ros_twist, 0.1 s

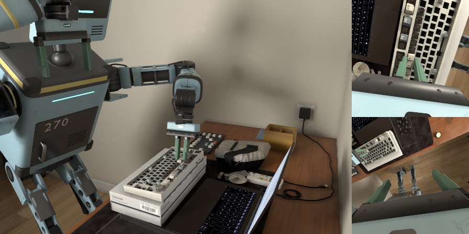R 400 -149 1216, 1 0 -100, 0 -100 0, 110. L 512 179 866, 10 -29 -95, -98 -19 -5, 19. Base. Camera 1073 -561 1319, -59 75 -31, 79 61 -2

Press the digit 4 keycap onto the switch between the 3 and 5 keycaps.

right_twist: {linear: {x: 0.000, y: 0.000, z: 0.000}, angular: {x: 0.00, y: 0.00, z: 0.00}}
right_gripper: {position: 0.110}
left_twist: {linear: {x: -0.004, y: 0.010, z: 0.041}, angular: {x: 0.00, y: 0.00, z: 0.00}}
left_gripper: {position: 0.019}
cmd_vel: {linear: {x: 0.000, y: 0.000}, angular: {z: 0.00}}
